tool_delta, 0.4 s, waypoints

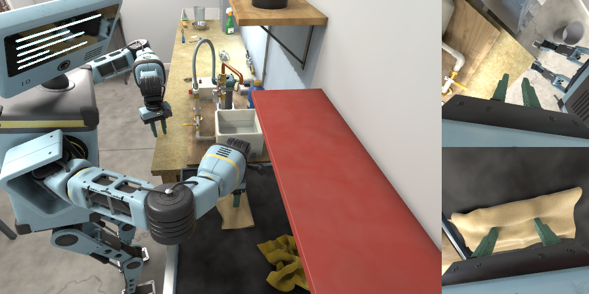R 49 723 554, -1 100 -1, 14 -1 -99, 76. L -246 646 805, 0 100 -1, -86 -1 -52, 28. Base. Camera 746, 0 67 74, 100 0 0

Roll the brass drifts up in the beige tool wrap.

R505500503500500500500 L500499500 B500500500
